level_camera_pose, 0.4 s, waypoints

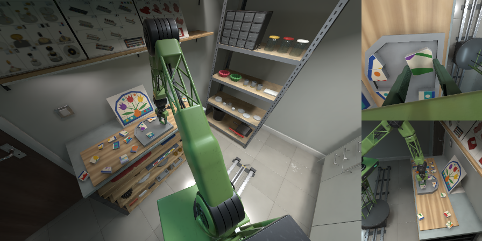R -157 770 756, 0 100 0, 83 0 -56, 52. Base. Camera 1740, 0 70 71, 100 0 0
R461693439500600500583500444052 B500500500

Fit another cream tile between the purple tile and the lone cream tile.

R441693428500600500599500511041
